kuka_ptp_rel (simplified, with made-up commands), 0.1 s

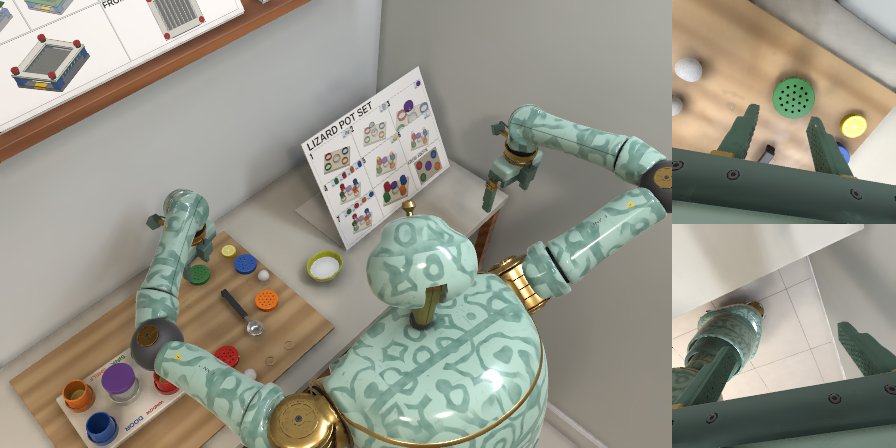R joints 40 130 -26 124 152 -94 39, 305 -458 185, -1 0 -100, 0 -100 0, 110. L joints 96 27 -77 72 119 -120 110, 621 192 71, 8 4 -100, 43 -90 -1, 52. Torso joints 259. Base. Camera -231 405 1199, 52 -37 -77, -58 -81 0

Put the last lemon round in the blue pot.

L: PTP_REL {A1 0.05, A2 -4.33, A3 -0.06, A4 -4.95, A5 -1.37, A6 0.89, A7 -1.10}
